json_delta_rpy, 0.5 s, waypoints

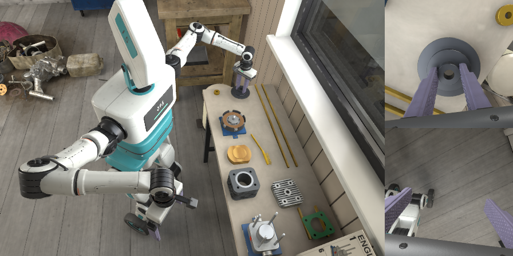R 382 -335 305, 0 0 -100, 0 -100 0, 128. L 300 615 67, 0 0 -100, -96 29 0, 38. Base. Camera 593 -576 1188, -29 55 -79, 88 47 1

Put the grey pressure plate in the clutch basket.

{"right": {"position": {"x": 0.2, "y": -0.5, "z": 0.0}}, "left": {"position": {"x": 40.7, "y": -182.9, "z": 76.4}, "rotation": {"roll": -0.1, "pitch": 0.0, "yaw": 0.0}, "grip": 0.00}, "base": {"forward": 0.1, "left": -0.2, "turn_left": 0.0}}
